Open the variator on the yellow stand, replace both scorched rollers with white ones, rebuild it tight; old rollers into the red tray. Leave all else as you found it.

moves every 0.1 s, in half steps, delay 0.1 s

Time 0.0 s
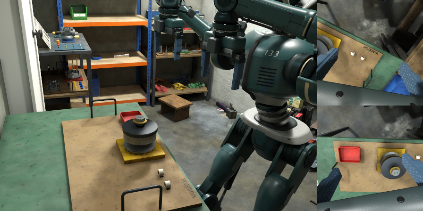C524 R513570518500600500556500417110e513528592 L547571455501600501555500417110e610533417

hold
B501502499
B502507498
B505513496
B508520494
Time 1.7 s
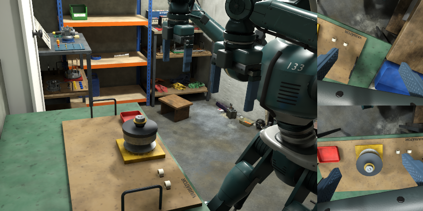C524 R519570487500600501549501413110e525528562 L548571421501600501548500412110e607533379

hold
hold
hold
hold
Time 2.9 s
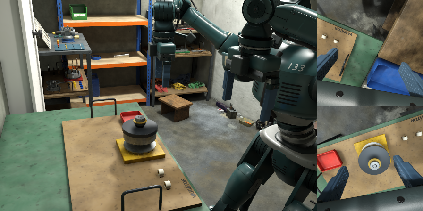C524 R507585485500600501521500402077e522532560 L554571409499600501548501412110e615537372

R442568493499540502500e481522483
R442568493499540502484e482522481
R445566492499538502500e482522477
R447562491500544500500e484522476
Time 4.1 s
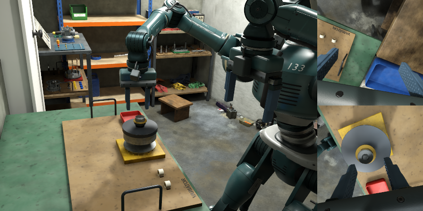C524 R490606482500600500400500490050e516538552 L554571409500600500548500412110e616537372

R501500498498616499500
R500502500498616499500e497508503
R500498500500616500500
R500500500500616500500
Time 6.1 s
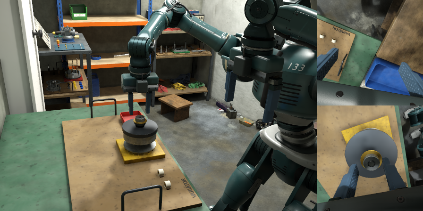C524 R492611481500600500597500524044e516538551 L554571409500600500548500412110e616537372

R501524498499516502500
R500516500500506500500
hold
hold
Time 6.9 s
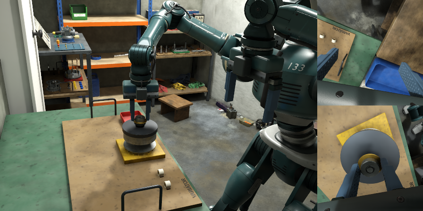C524 R492615481500600500599500515033e515539550 L554571409500600500548500412110e616537372

hold
hold
hold
R500500500500474500500
R500500500500430500500
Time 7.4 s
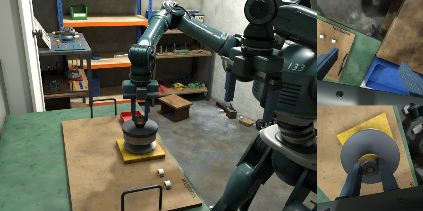C524 R492615481500600500598500521031e515540550 L554571409500600500548500412110e616537372

R500500500500396500500
R500500500500386500500
R500500500500386500500
R502500501500384500500e496512505
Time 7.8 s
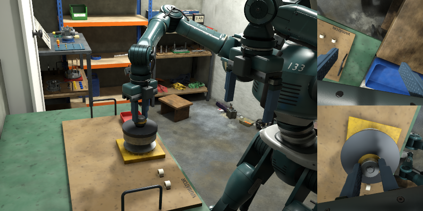C524 R492615481500600500555500583031e513544552 L554571409500600500548500412110e616537372

R502500501500382500500
R502500501500382500500
R502500501500384500500
R502500501500384500500
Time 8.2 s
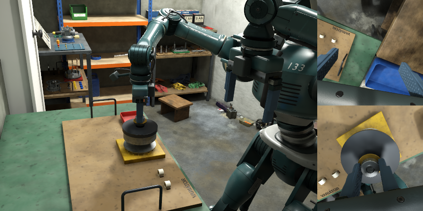C524 R492615481500600500485500599031e512546552 L554571409500600500548500412110e616537372

R502500501500384500500e498510504
R501500503500384500500
R501500503500384500500
R501500503500384500500
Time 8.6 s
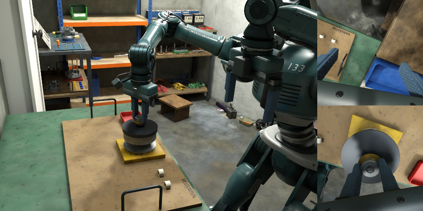C524 R492615481500600500417500555031e512549553 L554571409500600500548500412110e616537372

R501500503500384500500e497508501
R501500503502384501500
R500500504502384501500
R500500504500384500500
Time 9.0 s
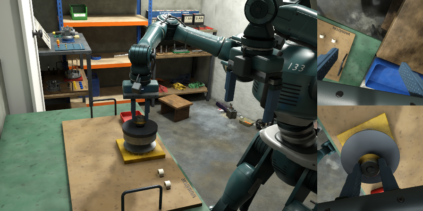C524 R492615481500600500406500465031e511552554 L554571409500600500548500412110e616537372

R498500504500384500500e498508504
R498500504500386500500
R498500504500384500500
R498500504500384500500
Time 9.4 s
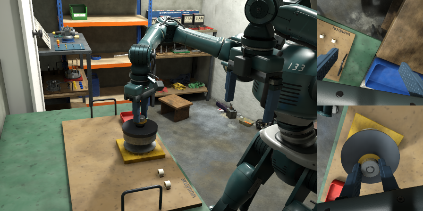C524 R492615481501600500454500411030e511554554 L554571409500600500548500412110e616537372

R499500502500384500500e499506502
R499500502499384502500
R497500501499384502500
R497500501500384500500
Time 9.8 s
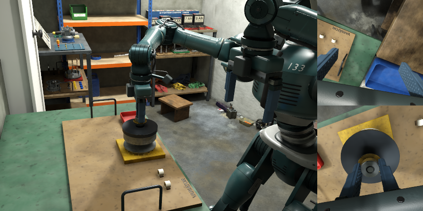C524 R492615481500600500544500410030e510556555 L554571409500600500548500412110e616537372

R497500501500408500500e500502500
R498500499500452500500
hold
hold
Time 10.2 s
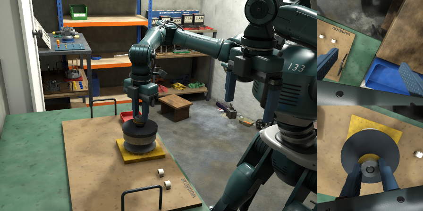C524 R492615481500600500577500436030e510557555 L554571409500600500548500412110e616537372

hold
R500500500500548500510
R500500500500594500508
R500500500500614500500
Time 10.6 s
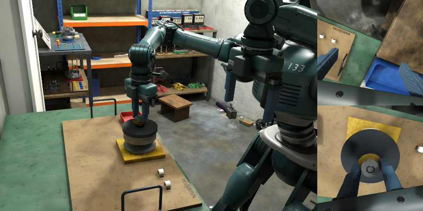C524 R492615481500600500561500421040e510557555 L554571409500600500548500412110e616537372

R500500500500616500500e502488496
R500500500500618500500
R500500500500616500500
R500502500500616500500e503490499
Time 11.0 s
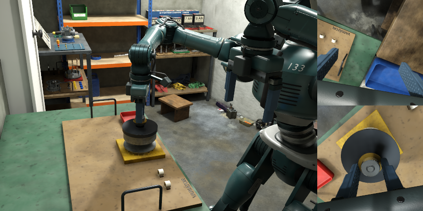C524 R492615481500600500483500402038e510555554 L554571409500600500548500412110e616537372

R500500500500616500500
R500498500500616500500
R500500500500616500500e503488499
R500500500500616500500
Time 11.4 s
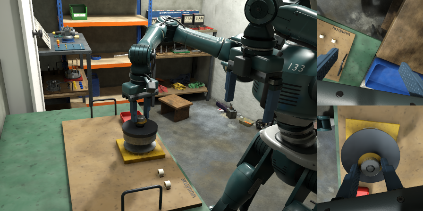C524 R492615481500600500410500456038e511552554 L554571409500600500548500412110e616537372

R501500498500614500500
R500500500500614500500e503486497
R500500500500616500500
R500500500499616502500
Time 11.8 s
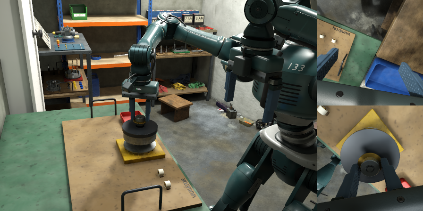C524 R492615481501600500404500527038e511551553 L554571409500600500548500412110e616537372

R500500500500616500500
R498498499500616500500e504484495
R500500500500616500500
R500500500500616500500
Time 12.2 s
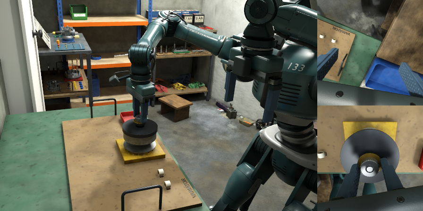C524 R492615481500600500455500589038e512548553 L554571409500600500548500412110e616537372

R500500500500616500500
R500500500500616500500e507480494
R500500500500616500500
R500498500500618500500
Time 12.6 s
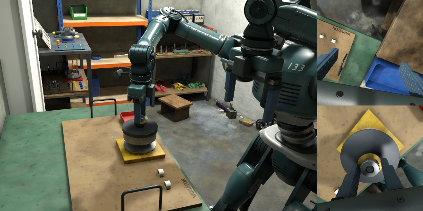C524 R492615481500600500536500593038e513545552 L554571409500600500548500412110e616537372

R500500500500616500500
R500500500500616500500e508480492
R500500500500600500462
R500500500500524500500
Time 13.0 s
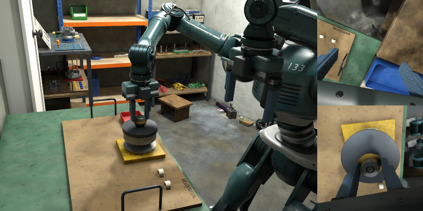C524 R492615481500600500593500536037e514541551 L554571409500600500548500412110e616537372

R500500500500440500500
R500500500500392500500
R500500500500384500500
R500500500500384500500e494514504
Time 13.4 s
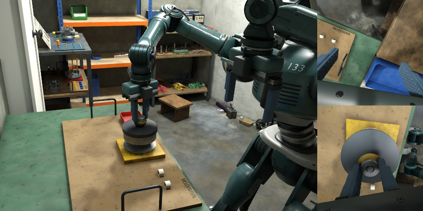C524 R492615481500600500571500571030e514542551 L554571409500600500548500412110e616537372

R500500500500384500500
R500500500500384500500
R500500500500384500500
R500500500500384500500e497512503
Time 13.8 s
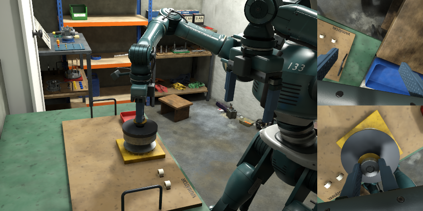C524 R492615481500600500496500600030e513546552 L554571409500600500548500412110e616537372

R500500500500384500500
R500500500500384500500
R500500500500384500500
R500500500500384500500e497510501
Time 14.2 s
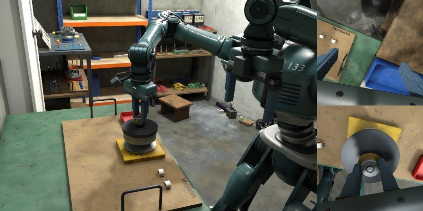C524 R492615481500600500423501564030e512549553 L554571409500600500548500412110e616537372

R500500500500384500500
R499500502500384500500
R499500502500384500500
R499500502500382500500e499506502
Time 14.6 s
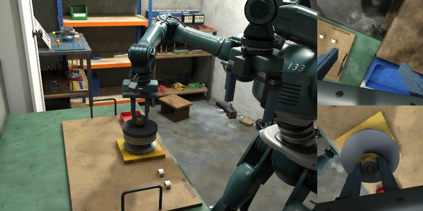C524 R492615481501600500401501486030e511552554 L554571409500600500548500412110e616537372

R499500502500382500500
R500500500500384500500
R499500502500384500500
R499500502500384500500e498508504
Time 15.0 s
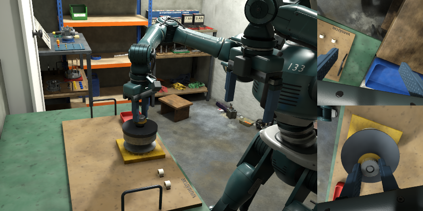C524 R492615481501600500445500417030e511554554 L554571409500600500548500412110e616537372

R499500502500384500500
R500500500500384500500
R500500500500384500500e499506502
R500500500500384500500
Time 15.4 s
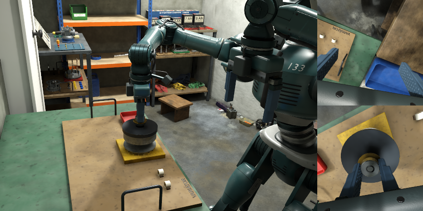C524 R492615481500600500525500403030e510556554 L554571409500600500548500412110e616537372

R500502500500392500500
R500502500500430500500
R500502500500472500500
hold
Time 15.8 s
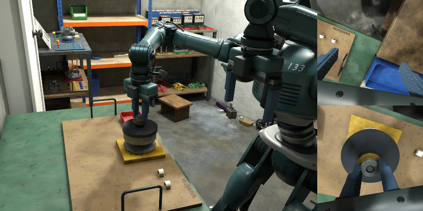C524 R492615481500600500576500435030e510557554 L554571409500600500548500412110e616537372

hold
R500502500500546500510e502492501
R500502500500592500508
R500500500500616500500
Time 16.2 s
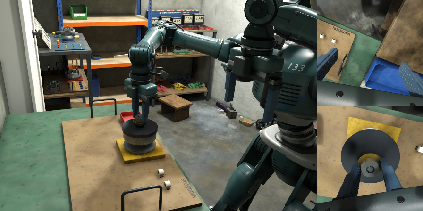C524 R492615481500600500562500421039e510557554 L554571409500600500548500412110e616537372

R500498500500616500500
R498498499499616502500e503486499
R498500499499616502500
R500500500500618500500
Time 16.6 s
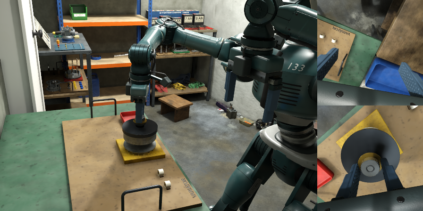C524 R492615481500600500473500404038e510554554 L554571409500600500548500412110e616537372

R500500500498618499500e503490499
R500498500500616500500
R502500501500614500500
R501500498500616500500
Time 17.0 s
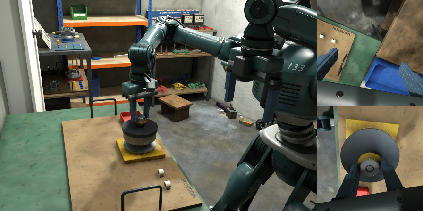C524 R492615481500600500415501447038e511553554 L554571409500600500548500412110e616537372

R500500500500616500500e503486497
R500500500500616500500
R500500500499616502500
R500500500500614500500e503486497
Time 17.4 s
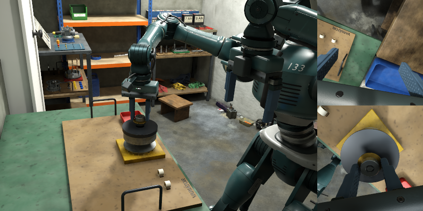C524 R492615481500600500404500528038e511551553 L554571409500600500548500412110e616537372

R500500500500616500500
R500500500500616500500
R500500500500616500500
R500500500500616500500e506482496
